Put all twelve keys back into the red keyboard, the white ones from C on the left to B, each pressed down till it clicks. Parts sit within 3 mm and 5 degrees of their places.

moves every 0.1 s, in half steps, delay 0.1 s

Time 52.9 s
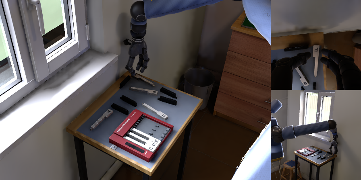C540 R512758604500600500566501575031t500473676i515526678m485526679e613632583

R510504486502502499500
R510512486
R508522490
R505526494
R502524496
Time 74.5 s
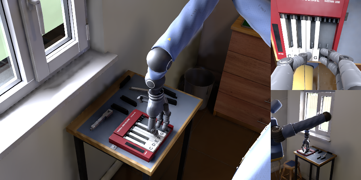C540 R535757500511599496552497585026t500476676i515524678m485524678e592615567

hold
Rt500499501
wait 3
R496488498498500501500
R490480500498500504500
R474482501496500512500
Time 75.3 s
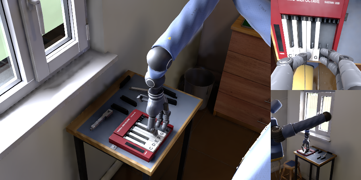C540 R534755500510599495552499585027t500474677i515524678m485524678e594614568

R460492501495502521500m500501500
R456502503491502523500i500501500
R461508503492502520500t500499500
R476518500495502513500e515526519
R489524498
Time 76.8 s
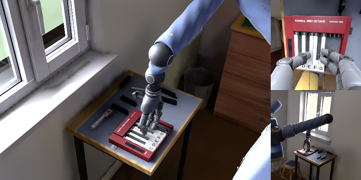C540 R524755501494599490553512584031t500473677i515527680m485527680e600618573

R462452523499536496500i500501500m500501500
R446464534500554493500i500498498m500498498e489492491
R434488542502566492500i500497498m500497498e473508489
R429502546502572492500e464524490
R428502547502572492500e461524488
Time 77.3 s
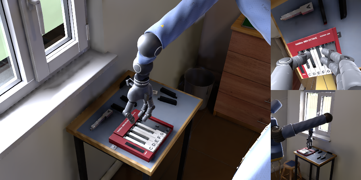C540 R509749512495600492588508547030t500473677i515526678m485526679e596618571

R428500547503572493500e458524485
R429500546503572493500e457526483
R428500544504572495500
R428500547505572494500
R431502544505570494500
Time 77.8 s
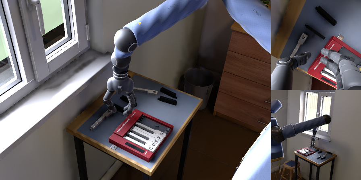C540 R490750525499600496598501481030t500473677i515526678m485526679e585624566

R436506541505566497500
R453522530506550498500
R469534519504530499500
R486532507503514501500
R496520501
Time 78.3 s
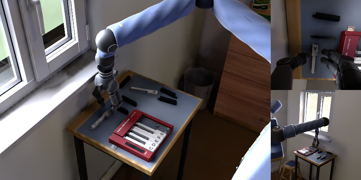C540 R478757533501600499583499444030t500473677i515526678m485526679e576633562

hold
R502500496
hold
hold
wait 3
R499508498
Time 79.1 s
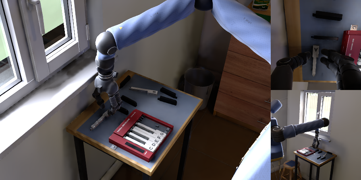C540 R479758533500600500583500445030t500473677i515526678m485526679e576634563

R499520498e489512495
R499530498503500501500
R500528500
R502522499
R501510497
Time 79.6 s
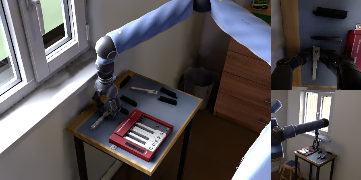C540 R478764533500600501583500445030t500473677i515526678m485526679e574637562

hold
hold
Rt500505500i500495500m500495500
hold
R501504497t500505500i500495500m500495500
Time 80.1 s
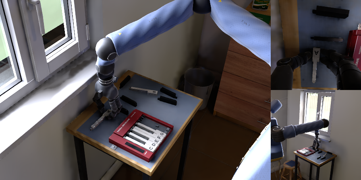C540 R478764533500600501583501445023t500476677i515522678m485522678e574637562

R501504497t500505500i500495500m500495500
Rt500505500i500495500m500495500
Rt500501500i500499500m500495500
Rt500505498i500498499m500497499
Rt500509497i500495498m500495498
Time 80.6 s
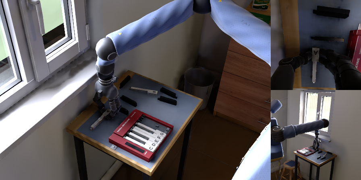C540 R478764533499600501583501445019t500478677i515519678m485520678e574637562

Rt500513495i500492497m500493497
hold
Ri500492497m500492497
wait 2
R502486496
R502466496499502498500
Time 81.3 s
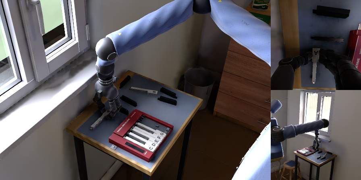C540 R478764533500600501583501445018t500479676i515519678m485519678e575637562

R507432493499506498500
R521412488500514500500
R546434476500532500500
R573472465499552498500e545492530
R586496459498562497500e543482524
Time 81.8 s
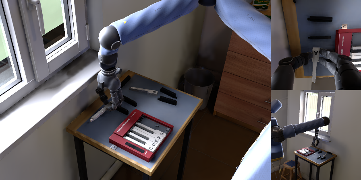C540 R485749530500600501572501431018t500479676i515519678m485519678e583629567

R589500456497562495500e543486524
R588502455497562495500e545504530
R588502455498564497500e544518533
R589502456498564497500e539502522
R589500456497562495500e539482515
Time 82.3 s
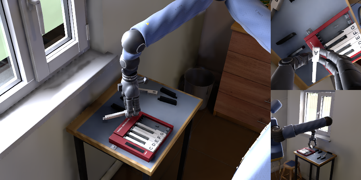C540 R509750519501600499522499402018t500479676i515519678m485519678e596627574

R586500456497562495500e538492517
R586500456498562494500e537510523
R587502458498562494500e537518523
R581502459499558496500e533518521
R567508467499546496500e527516518
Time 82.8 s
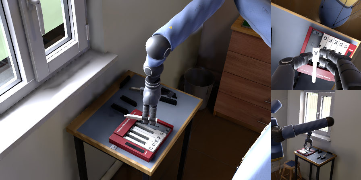C540 R532750508502600497465498406018t500479676i515519678m485519678e605627578

R546514476499534496500
R524518486498518497500
R507514493499506498500
R501508497
hold
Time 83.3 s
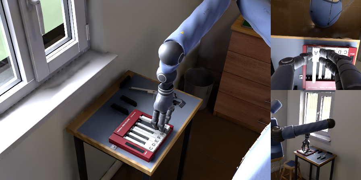C540 R541754504503600496446498416018t500479676i515519678m485519678e607630580

hold
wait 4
R502496499
R501496502499500498500
R498500501496500498500
R497506499498500497500
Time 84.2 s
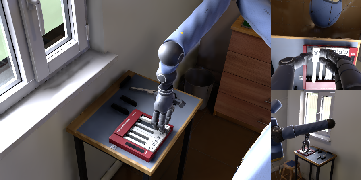C540 R541754504504600495446498416018t500479676i515519678m485519678e607631580

R499506498
R499506498
R498504497
hold
R498498497498500497500
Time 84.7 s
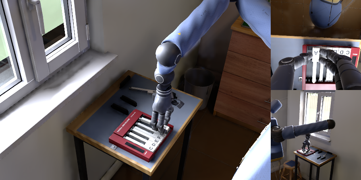C540 R540756504505600495446498416018t500479676i515519678m485519678e606632580

R497498499497500495500
R497500499
R499502498
hold
hold
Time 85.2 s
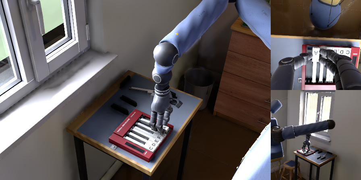C540 R540757505507599493446498416018t500479676i515519678m485519678e606633580

hold
Rt500505499i500496499m500496499
Rt500499500i500499500m500499500
Rt500499500i500502500m500502500
Rt500498500i500503500m500503500
Rt500497500i500504500m500504500
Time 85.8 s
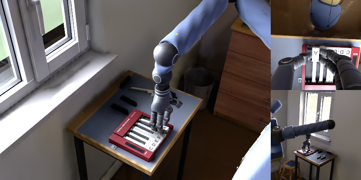C540 R540757505507599493446498416021t500477677i515520678m485521678e606633580

hold
Ri500502500m500502500
hold
Ri500501500m500501500
hold
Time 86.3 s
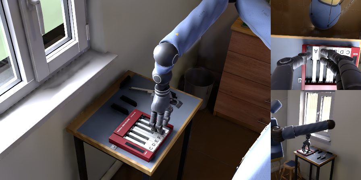C540 R540757505507599493446498416027t500474677i515524678m485524678e606633580

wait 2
R497488502502500499500
R493480507504498499500e498478494
R483482521514498500500e477452477
R476494533523498501500e457438459
R470500537524498500500e453450459
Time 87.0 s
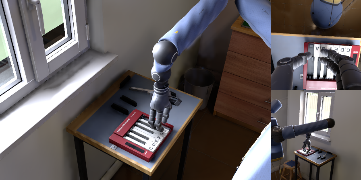C540 R537754509507600500447504415028t500474677i515524678m485524678e601624575

R473506535523498501500e456478467
R486516522516500502500e470500484
R496524508
R500520500
R501518502i500503501m500502501
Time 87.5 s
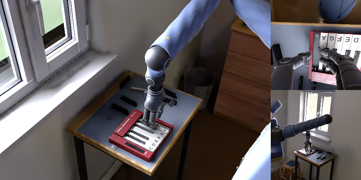C540 R533757515506599512448514416026t500474677i515523677m485523677e594622571

R502518503i500504502m500503502
Ri500504503m500504503
Ri500505504m500505503
R502516503503500498500i500506504
Rm500506504
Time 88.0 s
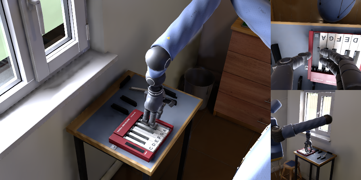C540 R533757515506599511448513416026t500474677i515522676m485522676e595622572

Ri500507504
R503516501t500499500i500508504m500507504
R503502501m500508504
R502484503503498498500i500509504
R500464510501480497500m500507503
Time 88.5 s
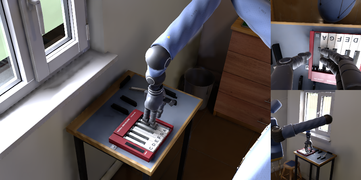C540 R533755516507599512449513415032t500473677i515528680m485528680e596621572

R501450519499460496500i500501500m500502500e526462499
R502462528497440495500i500496498m500497498e534464504
R500486536494428495500i500495498m500496498
R500498543493424493500i500497498m500497498
R499500544493424493500i500498499m500498499
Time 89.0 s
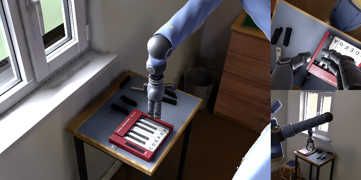C540 R533749524506599510501510401031t500473677i515526679m485527679e604614573

R498498543494422495500e528492510
R499498542495422496500e526488506
R498498540495422496500e523492506
R499500542495422496500e524496508
R498498543495422496500
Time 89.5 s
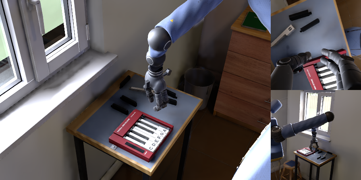C540 R532749536504600508567503426030t500473677i515526678m485526678e611611575

R500498543495422496500
R499498542496422498500
R499500542496422498500e519492504
R498498540496422498500e517488500
R498498540496422498500e516492502
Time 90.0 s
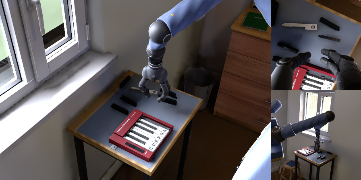C540 R532750549503600505600497497030t500473677i515526678m485526678e617609576

R499498542496422498500e517492503
R500498543497422499500e516492502
R500498543497422499500e514490500
R499498542496422501500e512492499
R498498540496424501500e513502505
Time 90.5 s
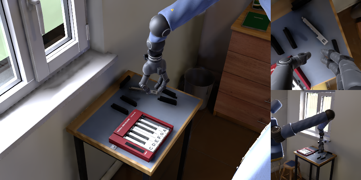C540 R532750561502600502577497564030t500473677i515526678m485526678e621605576

R500498539498426501500e521526520
R498498540498426501500e530552533
R500504539498428501500e531568539
R500518529498444501500e524572535
R500532517500464500500e512568528
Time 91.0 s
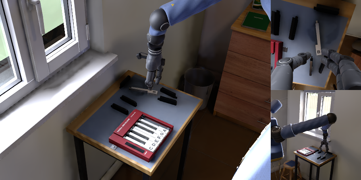C540 R532753571500600500527500596030t500473677i515526678m485526678e628617583

R500532507500482500500e500550517
R500520500
R501508497
hold
hold
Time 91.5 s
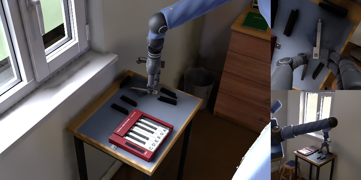C540 R532757572500600500522500598030t500473677i515526678m485526678e628623585

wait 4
R501508497
R502520496501498502500
R502528496
R501528497
R501520497
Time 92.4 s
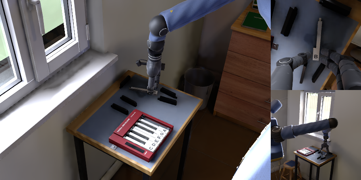C540 R532762572500600500521500598030t500473677i515526678m485526678e627627586

R501510497
R501502497
hold
hold
Rt500506500i500495500m500495500
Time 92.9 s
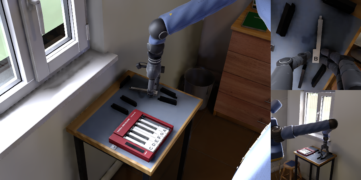C540 R532764572500600500521500598030t500473677i515525678m485526678e627627586

hold
Rt500506500i500495500m500495500
Rt500506500i500495500m500495500
Rt500503500i500495500m500495500
Rt500502499i500499500m500499500
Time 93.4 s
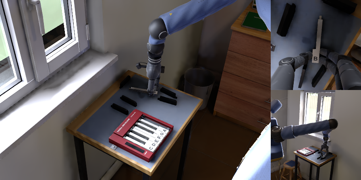C540 R532764571499600500521500598020t500478678i515520679m485520678e627628586

Rt500506497i500497498m500497498
Rt500511496i500494498m500495498
R502500499502500499500t500513495i500492497m500493497
Rt500512496
R501500497
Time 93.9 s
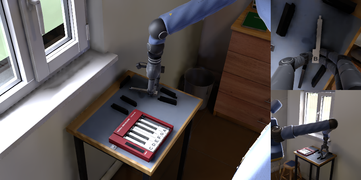C540 R532764572500600500521500598018t500480676i515520678m485520678e627627586

hold
hold
R501482497
R501460494
R503428483500502500500
R507414464500506500500
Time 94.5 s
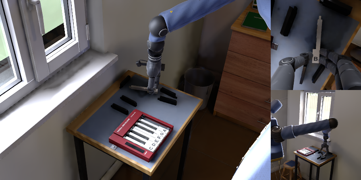C540 R532757571500600500522500598018t500480676i515520678m485520678e629623585

R513438426501512497500e502464489
R521478392499516496500e480484489
R521498374499518496500e470498491
R523502373499520496500e466504492
R525502374498520494500e463502491
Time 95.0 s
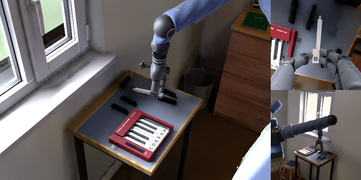C540 R537749544502600501536498593018t500480676i515520678m485520678e625618582

R524502372498518494500e453504488
R524500375499518496500e448504484
R521502382498518497500e450506483
R518508406498514497500
R514514432498510497500
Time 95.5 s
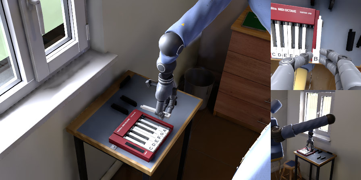C540 R543751512505600500551497586018t500480676i515520678m485520678e611618578

R507518461499506498500
R502516484
hold
hold
hold
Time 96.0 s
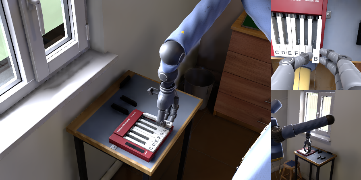C540 R544754509506600500553497585018t500480676i515520678m485520678e607620577

hold
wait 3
R498498497500502500500
R495498493499502498500
R495500496498500497500
R496504498498500497500
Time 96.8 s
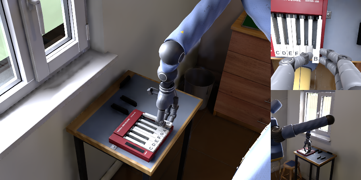C540 R543754509506600499553497585018t500480676i515520678m485520678e607621577

R497506499
R499506498
R500502500
R501500502
R498498501499500498500
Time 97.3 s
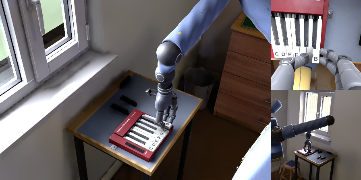C540 R543756509508600498553498585018t500480676i515520678m485520678e606622577

R496498498497500495500
R496500498
R499502498
hold
hold
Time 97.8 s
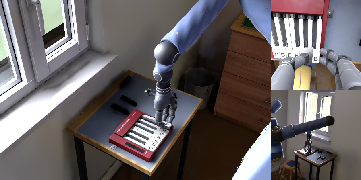C540 R543756510510599496553498585018t500480676i515520678m485520678e606623577

hold
Rt500505499i500495499m500496499
Rt500499500i500499500m500499500
Rt500499500i500502500m500502500
Rt500498500i500503500m500503500
Rt500497500i500504500m500504500
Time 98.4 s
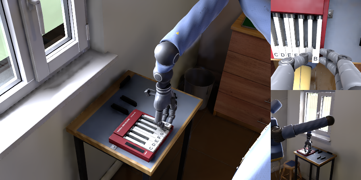C540 R543756510510599496553498585021t500478677i515521678m485521678e606623577

hold
Rm500501500
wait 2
Rt500499500
hold
Rm500501500
hold
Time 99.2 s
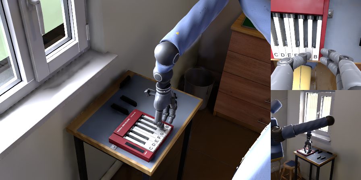C540 R543756510510599496553498585028t500474677i515524678m485525678e606623577

hold
R496488498
R488480501498500504500
R473484504495500513500
R458494506492500520500e538514520
R455502509492500520500
R458506506494500519500
